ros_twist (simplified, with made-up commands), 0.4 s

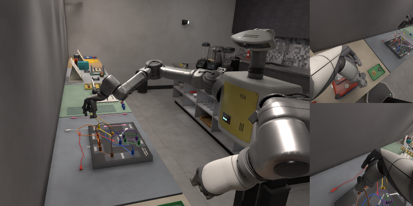R 715 -439 275, 21 10 -97, 51 -86 2, 17, tips 16 27 122, 17 74 124, 7 47 80, -11 43 72. L 465 371 403, -42 -54 -73, -90 29 31, 14, tips 16 -29 122, 18 -72 124, 7 -47 80, -11 -43 71. Base. Camera 775 772 759, -32 -89 -32, -95 32 4

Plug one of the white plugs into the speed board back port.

right_twist: {linear: {x: 0.059, y: 0.000, z: -0.010}, angular: {x: 0.41, y: -0.75, z: -0.35}}
right_gripper: {position: 0.017}
right_thumb: {thumb_x: 0.000, thumb_y: 0.000, thumb_z: 0.000}
right_index: {index_x: 0.000, index_y: 0.000, index_z: 0.000}
right_middle: {middle_x: 0.000, middle_y: 0.000, middle_z: 0.000}
right_ring: {ring_x: 0.000, ring_y: 0.000, ring_z: 0.000}
left_twist: {linear: {x: 0.000, y: -0.001, z: 0.000}, angular: {x: 0.00, y: 0.00, z: 0.00}}
left_gripper: {position: 0.014}
left_thumb: {thumb_x: 0.000, thumb_y: 0.000, thumb_z: 0.000}
left_index: {index_x: 0.000, index_y: 0.000, index_z: 0.000}
left_middle: {middle_x: 0.000, middle_y: 0.000, middle_z: 0.000}
left_ring: {ring_x: 0.000, ring_y: 0.000, ring_z: 0.000}
cmd_vel: {linear: {x: 0.000, y: 0.000}, angular: {z: 0.000}}
